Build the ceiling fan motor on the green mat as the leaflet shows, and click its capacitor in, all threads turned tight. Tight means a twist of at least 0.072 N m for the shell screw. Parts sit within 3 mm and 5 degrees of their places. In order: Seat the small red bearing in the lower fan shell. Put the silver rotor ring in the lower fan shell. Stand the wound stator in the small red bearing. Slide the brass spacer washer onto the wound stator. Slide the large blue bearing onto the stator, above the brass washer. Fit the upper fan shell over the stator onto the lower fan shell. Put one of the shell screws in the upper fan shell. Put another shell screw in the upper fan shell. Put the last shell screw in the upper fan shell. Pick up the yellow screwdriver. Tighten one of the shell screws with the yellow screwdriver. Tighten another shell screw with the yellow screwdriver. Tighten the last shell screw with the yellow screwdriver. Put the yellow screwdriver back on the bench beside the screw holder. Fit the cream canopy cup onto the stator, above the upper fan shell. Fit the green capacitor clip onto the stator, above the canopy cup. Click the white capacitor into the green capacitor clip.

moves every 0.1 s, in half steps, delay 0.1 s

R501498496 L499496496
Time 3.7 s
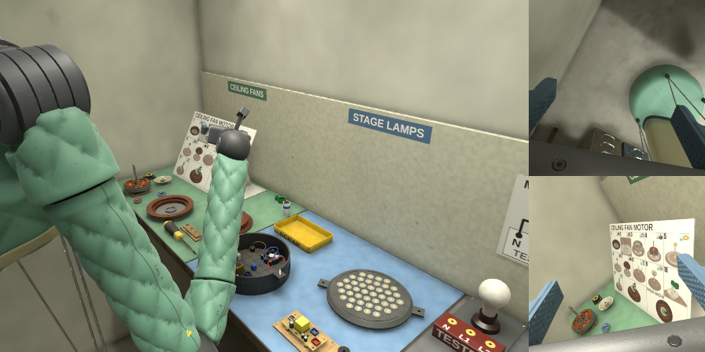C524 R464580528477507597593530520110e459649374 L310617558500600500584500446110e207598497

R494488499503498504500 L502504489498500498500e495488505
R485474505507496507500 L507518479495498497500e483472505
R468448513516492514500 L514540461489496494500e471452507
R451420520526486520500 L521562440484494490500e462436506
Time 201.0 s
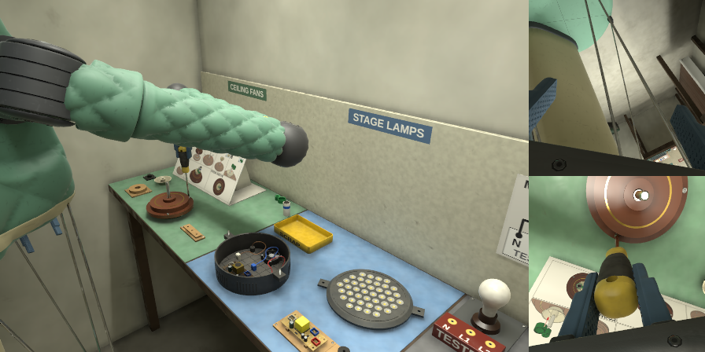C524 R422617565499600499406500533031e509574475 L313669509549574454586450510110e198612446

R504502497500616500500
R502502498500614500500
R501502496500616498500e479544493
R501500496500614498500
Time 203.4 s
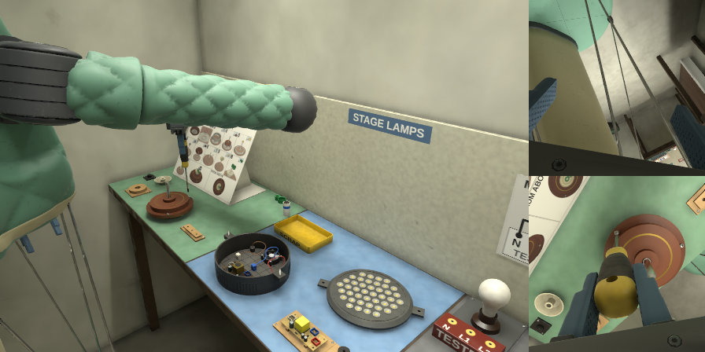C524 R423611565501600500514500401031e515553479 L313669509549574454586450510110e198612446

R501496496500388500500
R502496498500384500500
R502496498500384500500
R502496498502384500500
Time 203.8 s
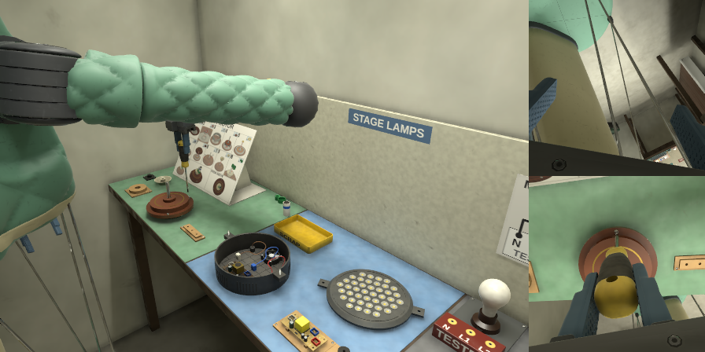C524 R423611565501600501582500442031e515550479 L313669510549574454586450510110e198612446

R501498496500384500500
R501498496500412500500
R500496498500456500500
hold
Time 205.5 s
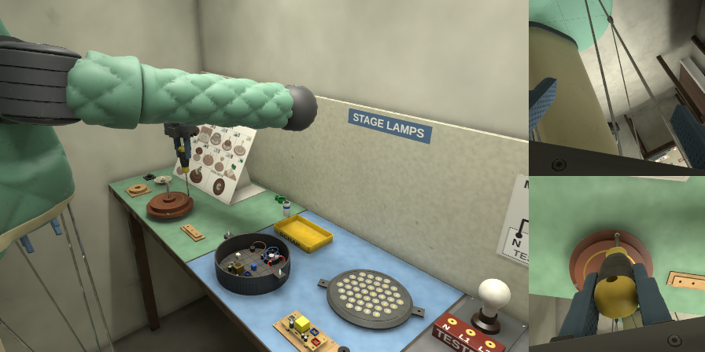C524 R422617565501600501581500442031e515553479 L313669509549574454586450510110e198612446

R502502498500616500500e491534497
R502502498500616500500
R502502498500618502500e489532498
R502502498500616500500
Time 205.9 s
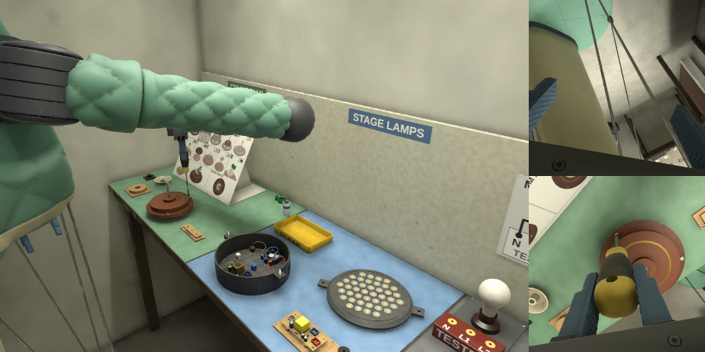C524 R422617565501600500509500400031e513560478 L313669509549574454586450510110e198612446

R502502498500618500500
R500502498500618500500
R502502498500618500500
R502502498500616500500e489536494
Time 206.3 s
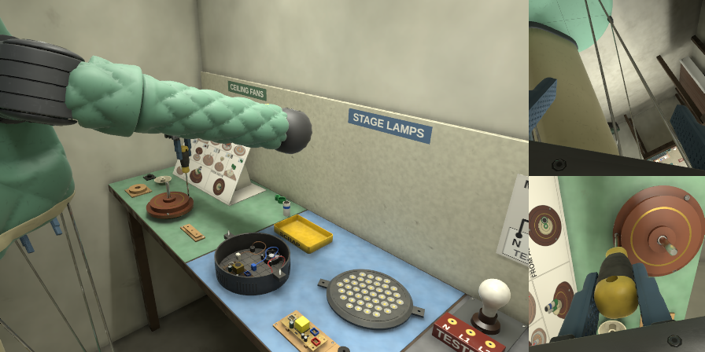C524 R422617565501600499431500427031e511567477 L313669509549574454586450510110e198612446

R501502496500616500500
R501502496502616500500
R501502496500618500500
R502502498500618500500e483544493
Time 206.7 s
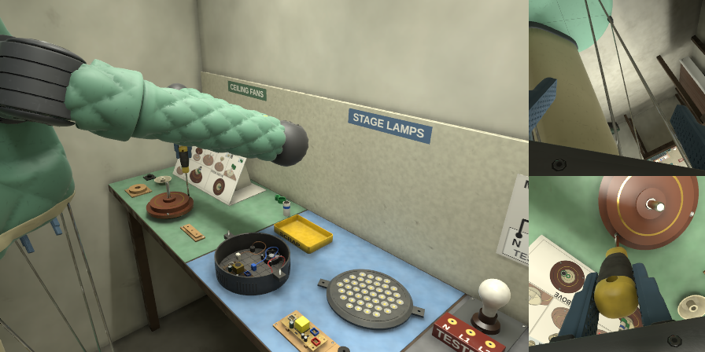C524 R422617565500600499400500502031e509575475 L313669509549574454586450510110e198612446

R502502498500616500500
R502502498500616500500
R501502496500618500500e478546489
R501502496500616500500
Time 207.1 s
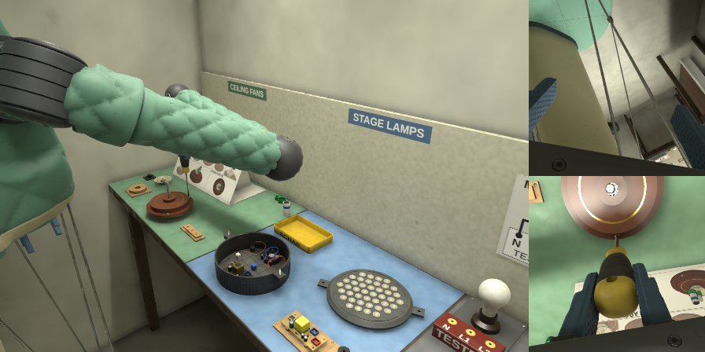C524 R423617565499600499436500577031e505584472 L313669510549574454586450510110e198612446

R501500496500608500500e477540494
R501488496500570500500e494506503
R502476498500520500500e514466514
R502474498500458500500e523446519
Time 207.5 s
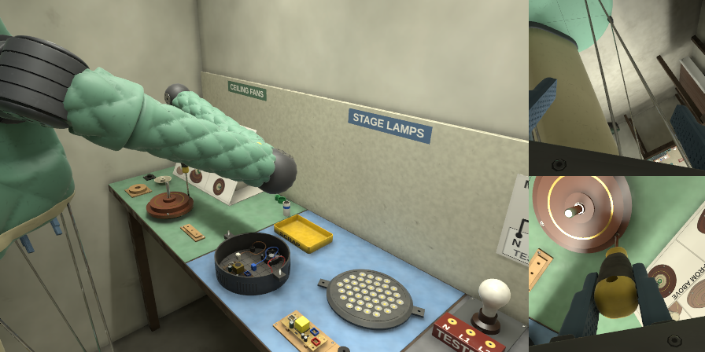C524 R422616565499600501502499600031e502591471 L313669509549574454586450510110e198612446

R500484498500412500500e521450515
R500490498500390500500e518454513
R500490498500388500500e516456514
R501490496500386500500e514458512
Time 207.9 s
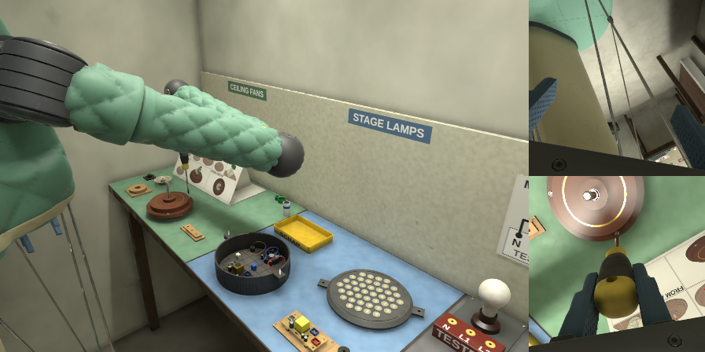C524 R423613565499600500452500588031e507580474 L313669510549574454586450510110e198612446

R501490496500384500500e512460512
R502492498500386500500e510462513
R500490498500386500500e510462513
R500492498500384500500e510462511
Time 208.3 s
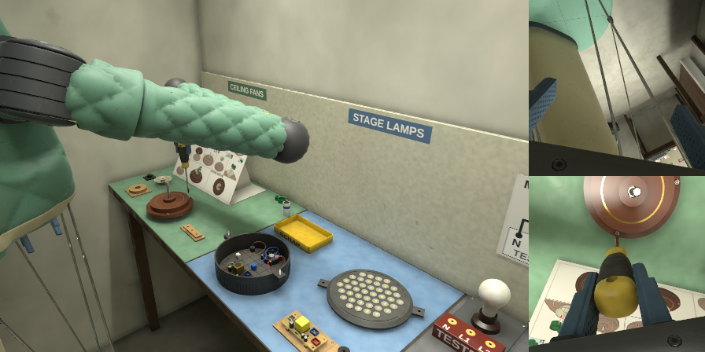C524 R423612565500600499403500524031e510571476 L313669509549574454586450510110e198612446

R499494496500384500500
R501496496500386500500
R501496496500384500500
R500496498500386500500
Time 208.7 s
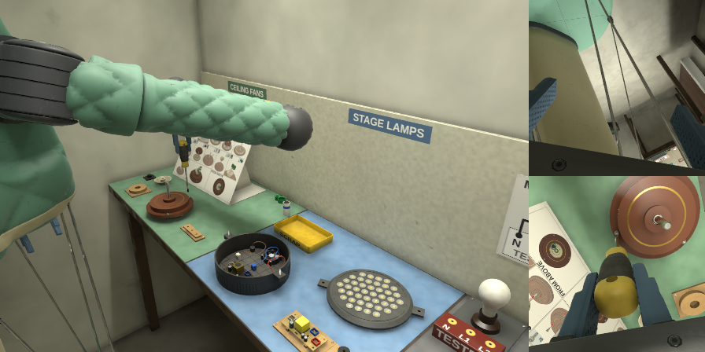C524 R423611565501600499418500443031e512564477 L313669510549574454586450510110e198612446

R500498498500386500500e506468509
R500498498500384500500
R501496496502384500500
R501496496502384500500
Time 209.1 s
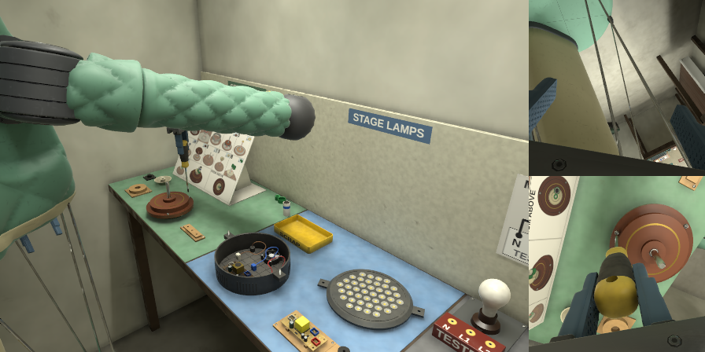C524 R422611565501600499486500401031e514557479 L313669510549574454586450510110e198612446

R501496496500386500500e505470505
R501496496500384500500
R502494498500384500500
R499498496500384500500
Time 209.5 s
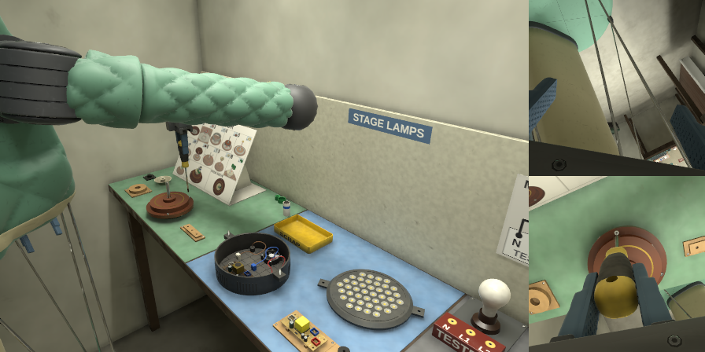C524 R423611565501600501565500424031e515551479 L313669509549574454586450510110e198612446

R500496498500384500500
R501498496500390500500e501478506
R502496498500428500500
R502496498500470502500
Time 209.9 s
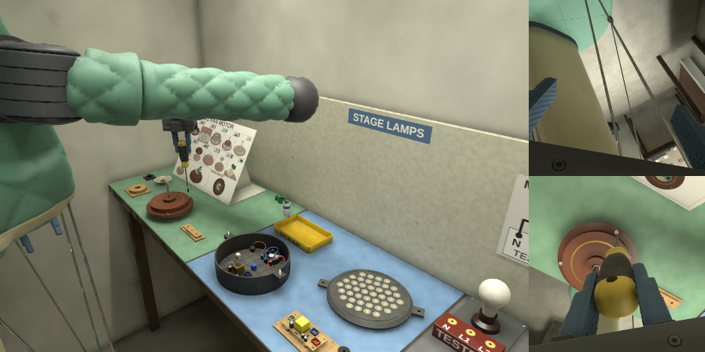C524 R422611565500600501600500496031e516546480 L313669510549574454586450510110e198612446

hold
hold
R499500496
R499506496
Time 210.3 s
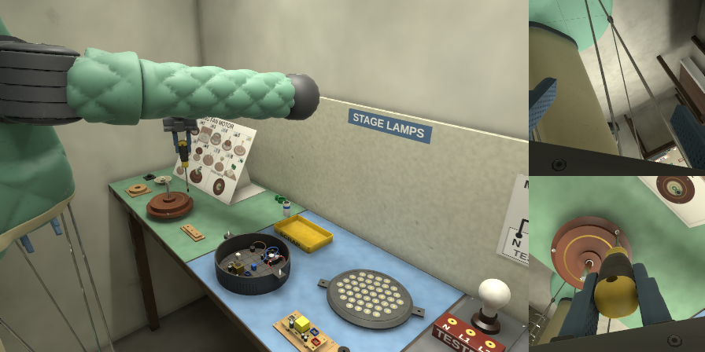C524 R423611565499600501600500510031e516545480 L313669509549574454586450510110e198612446

R499514496
R499520496502500500500
R500520498
R502516498500508500500
